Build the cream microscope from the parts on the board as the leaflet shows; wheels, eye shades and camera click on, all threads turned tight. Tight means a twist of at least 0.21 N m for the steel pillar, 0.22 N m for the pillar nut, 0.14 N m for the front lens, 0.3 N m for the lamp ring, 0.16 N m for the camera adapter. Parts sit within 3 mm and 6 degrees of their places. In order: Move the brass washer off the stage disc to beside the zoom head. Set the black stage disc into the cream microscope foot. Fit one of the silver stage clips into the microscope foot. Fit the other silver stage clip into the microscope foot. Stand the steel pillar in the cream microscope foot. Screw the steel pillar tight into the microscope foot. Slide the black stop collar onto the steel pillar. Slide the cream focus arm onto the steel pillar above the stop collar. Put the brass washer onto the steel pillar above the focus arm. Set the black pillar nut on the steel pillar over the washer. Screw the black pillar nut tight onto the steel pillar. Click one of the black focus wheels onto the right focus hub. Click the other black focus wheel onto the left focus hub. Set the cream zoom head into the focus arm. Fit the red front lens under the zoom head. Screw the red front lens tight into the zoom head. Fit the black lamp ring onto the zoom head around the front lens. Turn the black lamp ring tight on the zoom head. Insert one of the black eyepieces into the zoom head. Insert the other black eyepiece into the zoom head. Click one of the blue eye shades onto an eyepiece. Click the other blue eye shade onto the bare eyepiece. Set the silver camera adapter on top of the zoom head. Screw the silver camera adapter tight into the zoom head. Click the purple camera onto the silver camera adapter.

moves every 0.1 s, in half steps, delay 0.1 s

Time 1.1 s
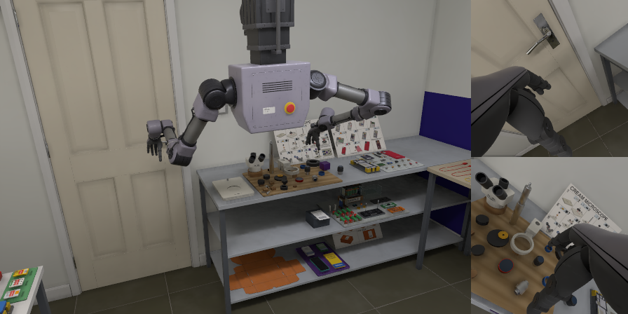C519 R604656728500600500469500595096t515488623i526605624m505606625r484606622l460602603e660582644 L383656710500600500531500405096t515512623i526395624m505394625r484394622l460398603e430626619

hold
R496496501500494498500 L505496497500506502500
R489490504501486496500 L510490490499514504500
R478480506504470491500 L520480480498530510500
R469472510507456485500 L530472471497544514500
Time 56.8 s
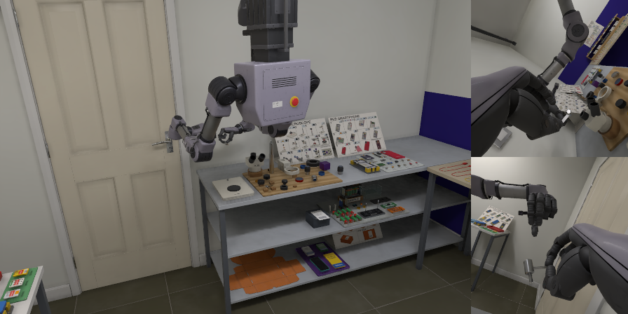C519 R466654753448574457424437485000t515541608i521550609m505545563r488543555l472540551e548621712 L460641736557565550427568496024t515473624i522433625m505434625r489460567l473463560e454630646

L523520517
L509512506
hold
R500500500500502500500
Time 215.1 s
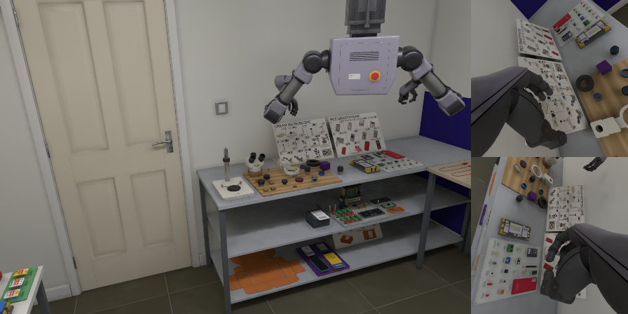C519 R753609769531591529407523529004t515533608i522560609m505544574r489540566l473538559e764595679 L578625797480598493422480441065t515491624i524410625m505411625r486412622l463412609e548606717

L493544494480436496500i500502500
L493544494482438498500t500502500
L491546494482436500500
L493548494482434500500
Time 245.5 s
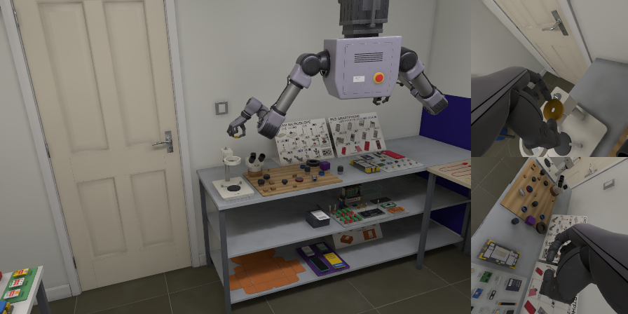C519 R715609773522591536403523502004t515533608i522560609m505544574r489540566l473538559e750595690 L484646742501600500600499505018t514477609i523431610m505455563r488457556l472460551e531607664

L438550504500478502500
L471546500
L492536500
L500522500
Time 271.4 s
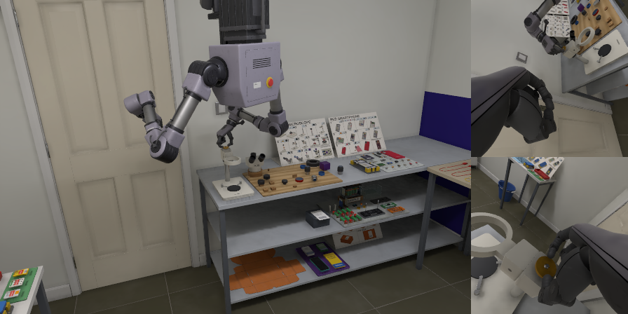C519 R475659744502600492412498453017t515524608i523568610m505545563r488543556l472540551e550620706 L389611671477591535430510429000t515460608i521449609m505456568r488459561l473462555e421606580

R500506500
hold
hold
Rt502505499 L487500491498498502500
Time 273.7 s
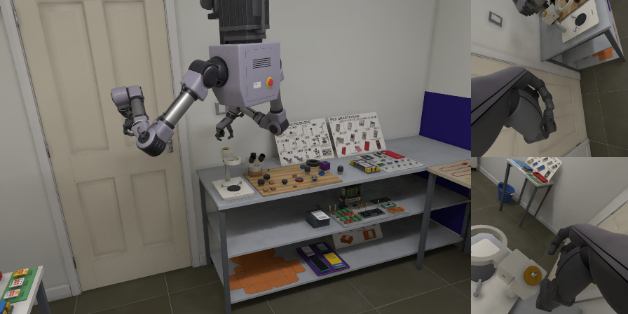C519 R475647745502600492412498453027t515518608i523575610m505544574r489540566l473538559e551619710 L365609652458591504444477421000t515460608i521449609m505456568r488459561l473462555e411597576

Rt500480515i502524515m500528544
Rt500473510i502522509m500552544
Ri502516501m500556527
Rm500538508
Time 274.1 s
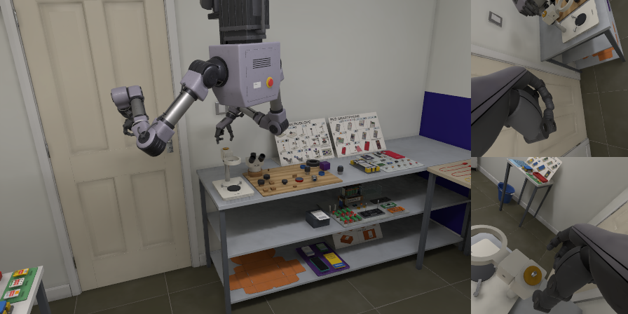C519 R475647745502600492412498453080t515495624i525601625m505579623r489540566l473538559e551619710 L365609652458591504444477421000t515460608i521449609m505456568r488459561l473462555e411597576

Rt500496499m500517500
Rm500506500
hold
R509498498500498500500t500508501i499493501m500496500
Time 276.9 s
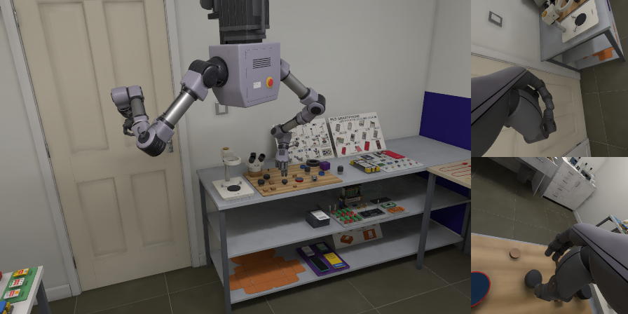C519 R563697726500600499478499402052t515513625i523580625m505580625r489540566l473538559e600594705 L365609652458591504444477421000t515460608i521449609m505456568r488459561l473462555e411597576

R500500502
hold
R500506500500498500500
R500520502
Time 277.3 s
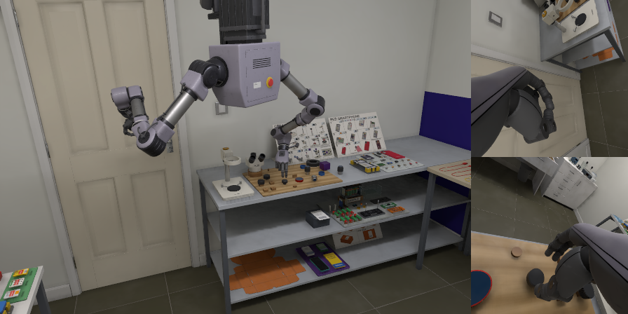C519 R563697726500600500479500402052t515513625i523580625m505580625r489540566l473538559e600595705 L365609652458591504444477421000t515460608i521449609m505456568r488459561l473462555e411597576

R497532504
R500538502
R502538502
R500534500
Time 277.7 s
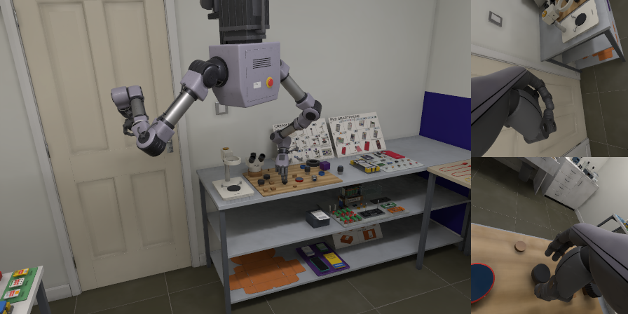C519 R563705726500600500479500402052t515513625i523580625m505580625r489540566l473538559e593601703 L365609652458591504444477421000t515460608i521449609m505456568r488459561l473462555e411597576

R498524500
R500512500
hold
hold
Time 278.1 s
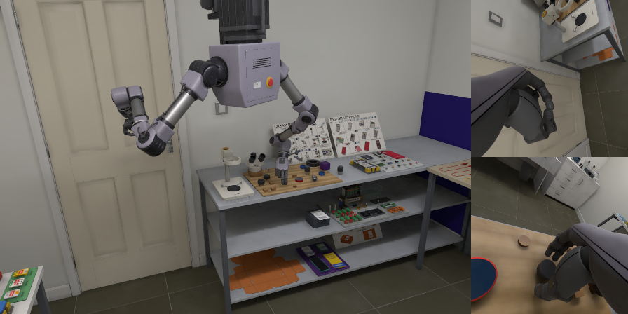C519 R563709727500600500479500402052t515513625i523580625m505580625r489540566l473538559e591604702 L365609652458591504444477421000t515460608i521449609m505456568r488459561l473462555e411597576

hold
Rt500502500i500497500m500497500
Rt500505500i500495500m500495500
Rm500495500
Rt500505500i500495500m500495500
Rt500504500i500495500m500495500
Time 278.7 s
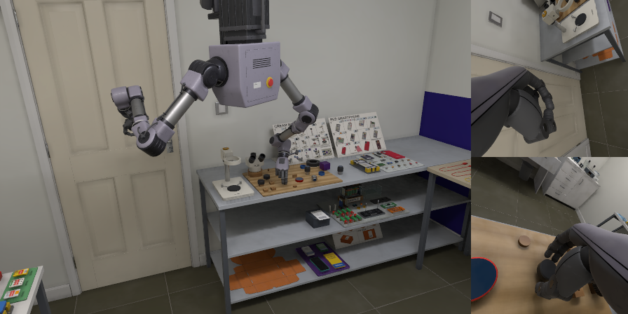C519 R563709727500600500479500402043t515518625i523575625m505576625r489540566l473538559e591604702 L365609652458591504444477421000t515460608i521449609m505456568r488459561l473462555e411597576

Rt500505500i500495500m500495500
Rt500505500i500495500m500495500
Rt500505500i500495500m500495500
Rt500505500i500495500m500495500
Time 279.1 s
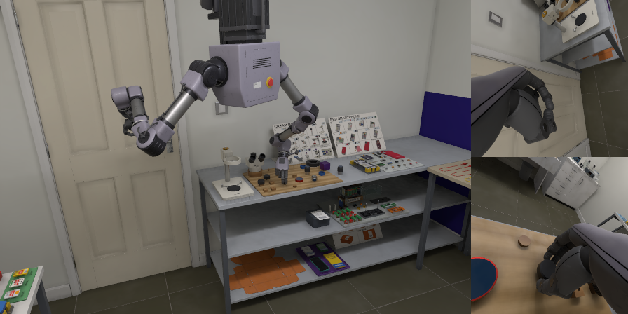C519 R563709727500600500479500402032t515522625i522569625m505570626r489540566l473538559e591604702 L365609652458591504444477421000t515460608i521449609m505456568r488459561l473462555e411597576

Rt500503499i500499499m500499499
Rt501510498i500497499m500496498r500500499l500500499
Rt501516496i500494498m500494497r500500497l500500497
Rt501519495i499492498m500491497
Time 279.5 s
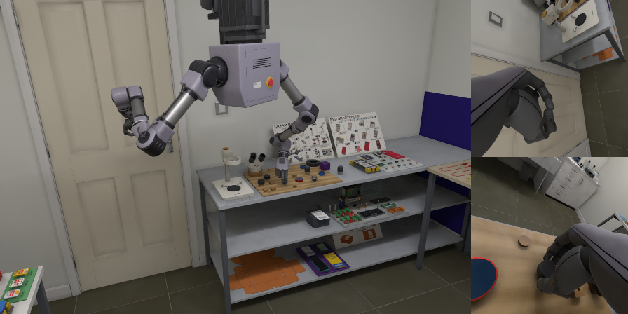C519 R563709727500600500479500402030t515524625i522569625m505569625r489540565l473538559e591604702 L365609652458591504444477421000t515460608i521449609m505456568r488459561l473462555e411597576

Rr500500497
Ri499491498r500500497l500500498
Rl500500498
Rr500500497l500500498
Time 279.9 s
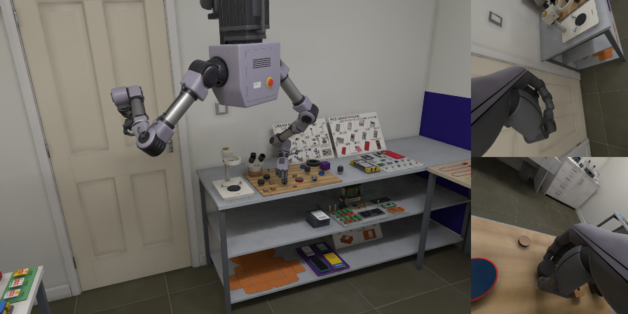C519 R563709727500600500479500402029t515525624i522568625m505569625r489540561l473538556e591604702 L365609652458591504444477421000t515460608i521449609m505456568r488459561l473462555e411597576

R500494500t502517496r500501497l500501498
R500478498
R500464500r500501498l500501498
R502460500
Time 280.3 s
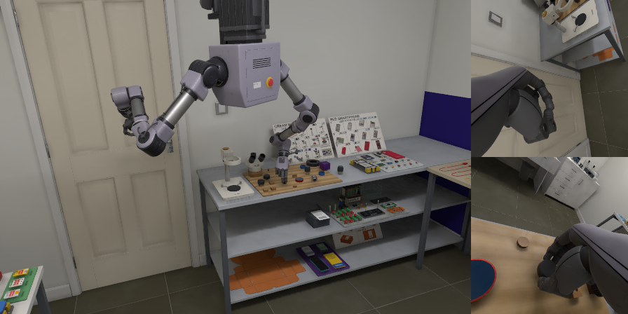C519 R563705726500600500479500402029t515525624i522568625m505569625r488541558l473539553e594600703 L364609652458591504444477421000t515460608i521449609m505456568r488459561l473462555e411596576

R500466500r500501498l500501498
R500484500
hold
hold
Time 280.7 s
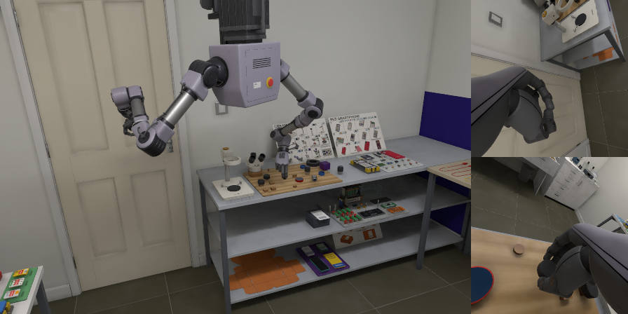C519 R563700726500600500479500402029t515525624i522568625m505569625r488542556l472540551e598597704 L365609652458591504444477421000t515460608i521449609m505456568r488459561l473462555e411596576

hold
B499502500
B497508501
B493517501
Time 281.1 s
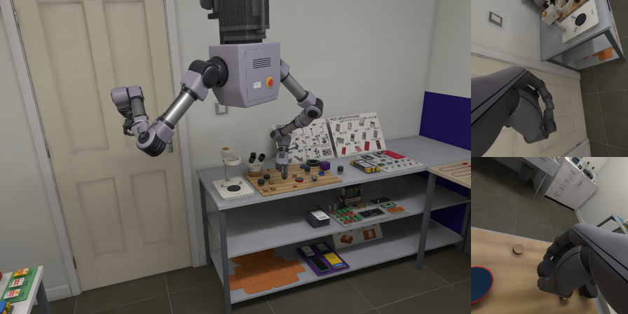C519 R562700726500600500479500402029t515525624i522568625m505569625r488542556l472540551e597597703 L364609651458591504444477420000t515460608i521449609m505456568r488459561l473462555e410597574

B488528502
B484538503
B480547503
B478553504
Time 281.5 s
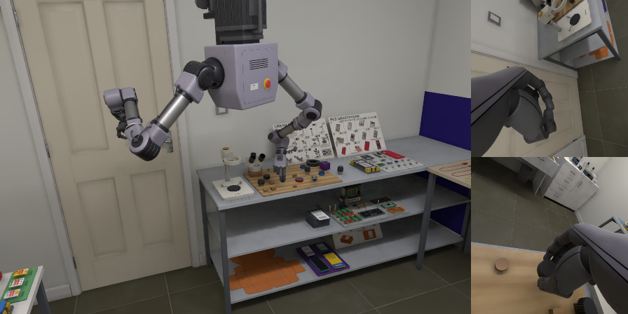C519 R556700710500600500480500402029t515525624i522568625m505569625r488542556l472540551e591597688 L359609634458591503444477420000t515460608i521449609m505456568r488459561l473462555e405597558

B476557504
B475559504
B474560504
B475559505
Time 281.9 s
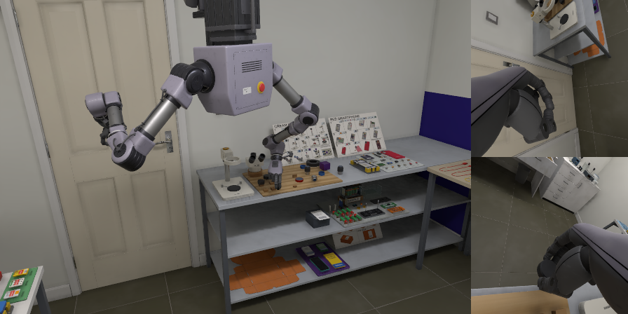C519 R546700684500600500481500402029t515525624i522568625m505569625r488542556l472540551e582597662 L350609605458591503445477419000t515460608i521449609m505456568r488459561l473462555e398597530

B476557505
B479551504
B481545503
B484536502
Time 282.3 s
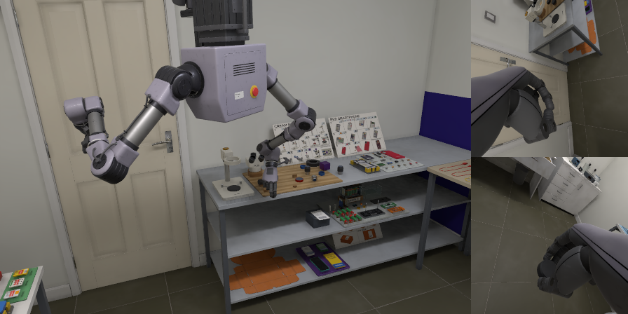C519 R538700660500600500483500402029t515525624i522568625m505569625r488542556l472540551e574597640 L342609580458591502446477419000t515460608i521449609m505456568r488459561l473462555e391596505

B488528502
B492518501
B497508501
hold
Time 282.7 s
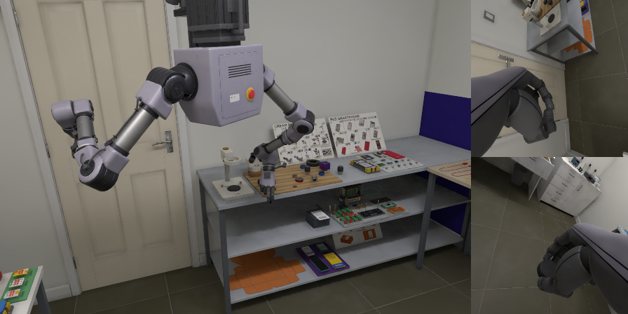C519 R535700652500600500483500401029t515525624i522568625m505569625r488542556l472540551e571597631 L340609570458591502447477419000t515460608i521449609m505456568r488459561l473462555e389596495

hold
hold
hold
hold
R497478504
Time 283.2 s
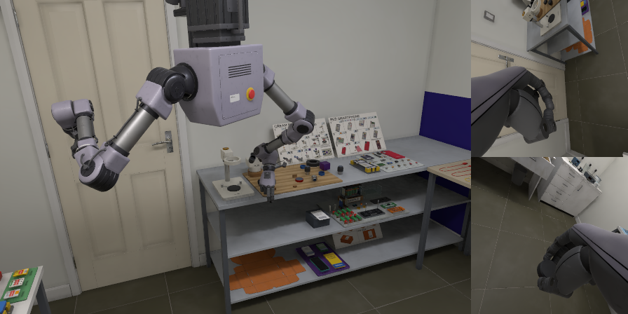C519 R535700652500600500483500401029t515525624i522568625m505569625r488542556l472540551e571597631 L340609570458591502447477418000t515460608i521449609m505456568r488459561l473462555e389597496

R494450509
R492414519500502498500
R488390520498504498500
R480392516494506499500
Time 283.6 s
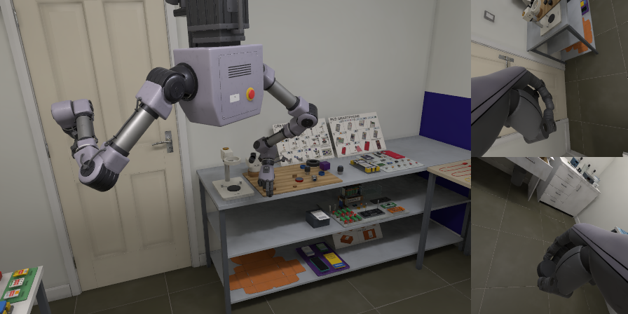C519 R533686655501600500482501402029t515525624i522568625m505569625r488542556l472540551e580580644 L340609570458591502447477418000t515460608i521449609m505456568r488459561l473462555e389596496

R476408509490510498500
R465416503486514499500
R438420492475526503500
R415426487466534507500
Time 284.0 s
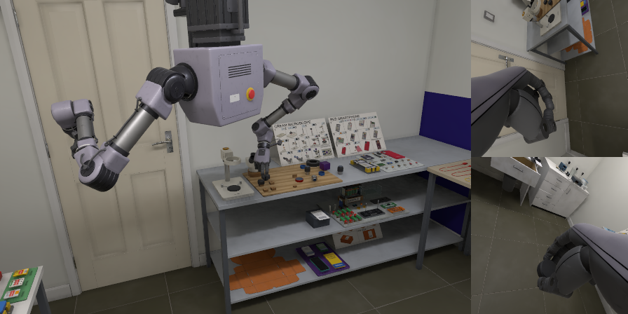C519 R526666656503600492474493404029t515525624i522568625m505569625r488542556l472540551e575555671 L340609570458591502447477418000t515460608i521449609m505456568r488459561l473462555e389597496

R407432514467532510500
R414434554476524509500
R433444589491514506500
R452454609504506501500
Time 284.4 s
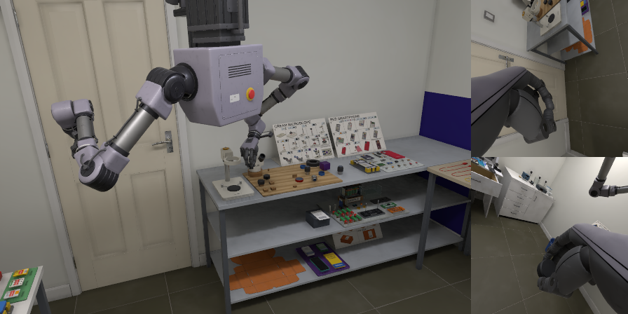C519 R507651661494596473456473414029t515525624i522568625m505569625r488542556l472540551e569553677 L340609570458591502447477418000t515460608i521449609m505456568r488459561l473462555e389597496

R468458620513502495500
R480460620518502491500
R488458622522504490500
R488460620525506489500
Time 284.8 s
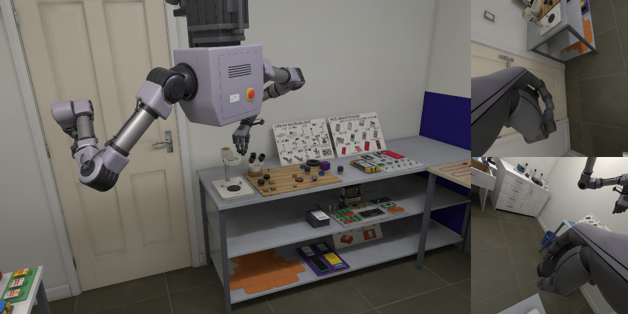C519 R501642687498599484453485413029t515525624i522568625m505569625r488542556l472540551e565554680 L340609570458591502447477418000t515460608i521449609m505456568r488459561l473462555e389597496

R476470620522512492500
R462486619517518497500
R446504618512522500500
R434518613508524502500
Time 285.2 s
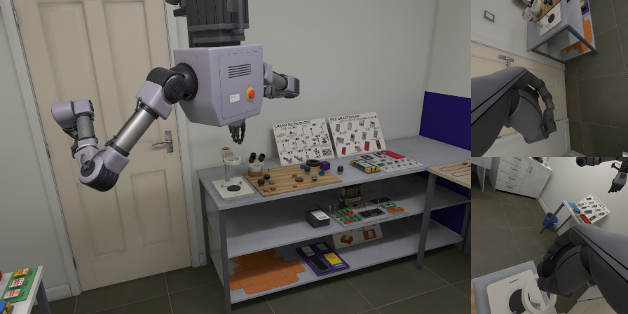C519 R495636713501600497444499417029t515525624i522568625m505569625r488542556l472540551e554576679 L340609570458591502447477418000t515460608i521449609m505456568r488459561l473462555e389597496

R429522608504524501500
R428522606502522500500
R439530588502518498500
R455538560504512499500
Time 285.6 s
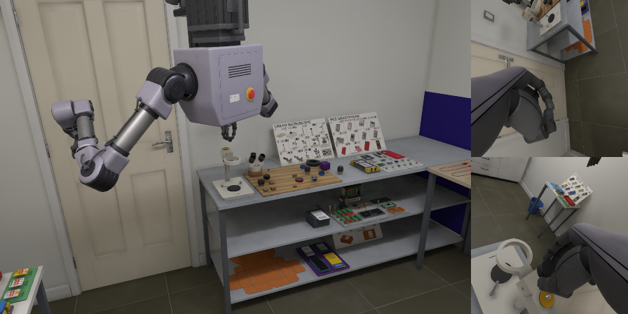C519 R480641736499600498430498428029t515525624i522568625m505569625r488542556l472540551e521587684 L340609570457590502447477418000t515460608i521449609m505456568r488459561l473462555e389597496

R476542530504506499500
R490536508
R498522502
R498508500
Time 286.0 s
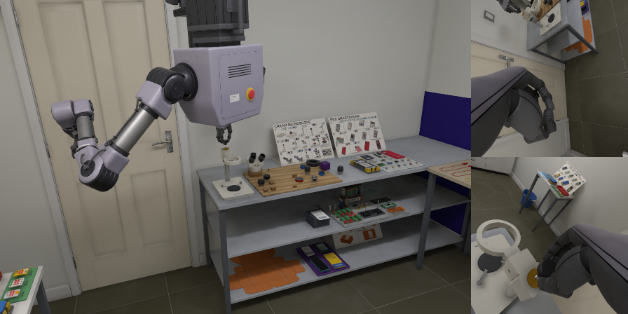C519 R476649742500600499427500431029t515525624i522568625m505569625r488542556l472540551e510585686 L340609570458591502447477418000t515460608i521449609m505456568r488459561l473462555e389597496

hold
R500500500
hold
hold
R500500502
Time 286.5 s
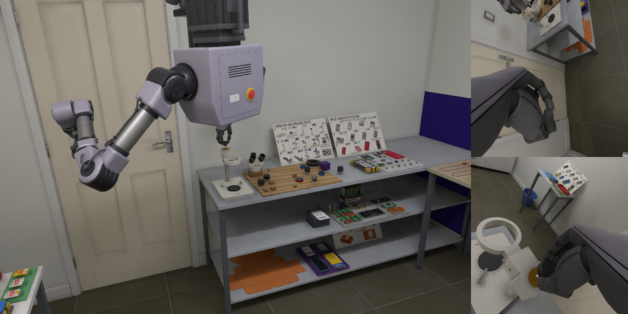C519 R476649742500600500427500431029t515525624i522568625m505569625r488542556l472540551e510585686 L340609570458591502447477418000t515460608i521449609m505456568r488459561l473462555e389597496

hold
hold
hold
R500500502
R502504502
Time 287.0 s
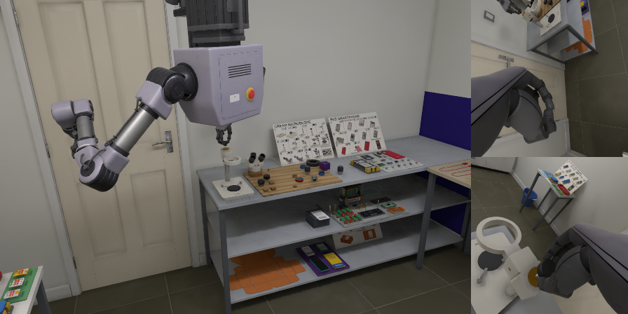C519 R476649742500600500427500431029t515525624i522568625m505569625r488542556l472540551e509585686 L340609570458591502447477418000t515460608i521449609m505456568r488459561l473462555e389597496

R502508502498500500500
R500512500
R498510500
R500512500
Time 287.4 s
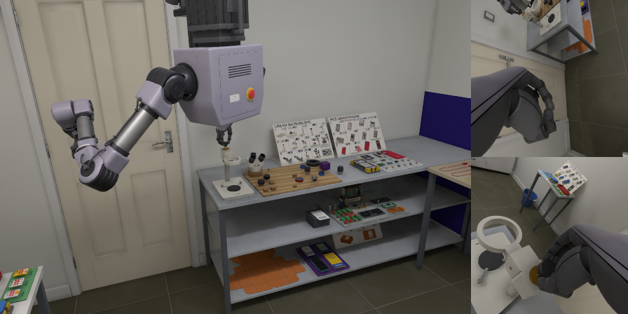C519 R476651743500600499427500431029t515525624i522568625m505569625r488542556l472540551e507583687 L340609570458591502447477418000t515460608i521449609m505456568r488459561l473462555e389597496

R500512500
R500508500
R500500500
hold
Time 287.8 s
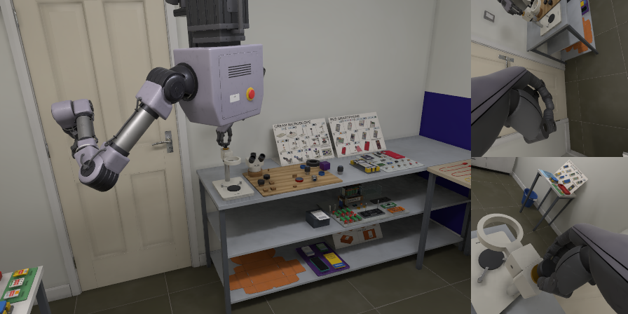C519 R476652743500600499428500431029t515525624i522568625m505569625r488542556l472540551e505582687 L340609570458591502447477418000t515460608i521449609m505456568r488459561l473462555e389597496

hold
hold
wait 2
R500502502t503522494i499489497m500489497r500501500
R500504502500504500500t504534487i499482495m500483494r500501501
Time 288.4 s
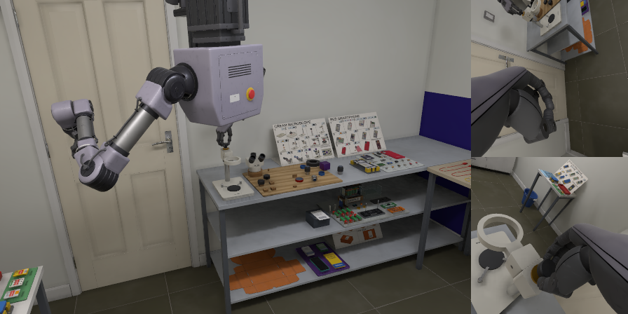C519 R476652743500600499428500431028t515525624i522568625m505569625r488542556l472540551e505582688 L340609570458591502447477418000t515460608i521449609m505456568r488459561l473462555e389597496

R500504502500520500500t505541481i498478492m500479491
R502504500502540500500t505542481i498477492m500479491
R500504500502558500500r500500499
R500504500500568500500
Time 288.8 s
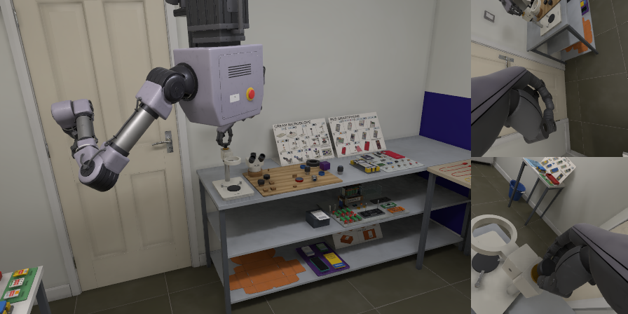C519 R476652743501600500412500453027t516526624i522568625m505568625r488543557l472540551e519589683 L340609570458591502447477418000t515460608i521449609m505456568r488459561l473462555e389596496

R500504500500574502500
R500504500500576502500
R500504500500576502500
R500504500502576502500
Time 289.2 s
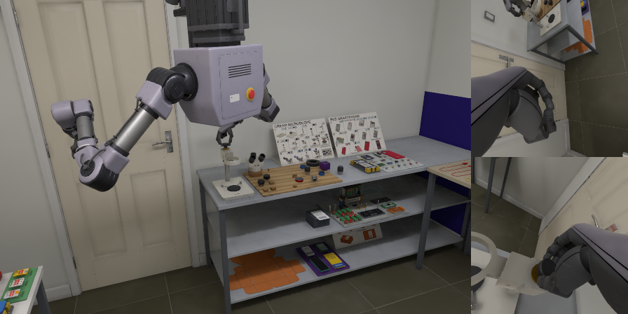C519 R476652743500600499400500506027t516526624i522568625m505568625r488543556l472540551e539592675 L340609570458591502447477418000t515460608i521449609m505456568r488459561l473462555e389596496

R500504500502576500500
R498504500500574500500
R498504500500574502500
R498504500502576502500
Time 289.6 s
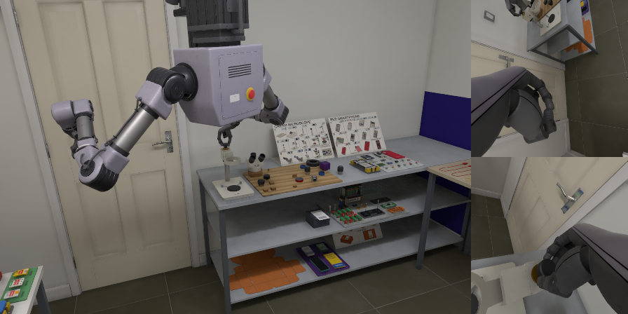C519 R476652743499600499419500558027t516526624i522568625m505568625r488543556l472540551e546596666 L340609570458591502447477418000t515460608i521449609m505456568r488459561l473462555e389596496

R498504502502574500500
R498504502500576500500t504541481
R500504502500576500500
R500504502502574500500
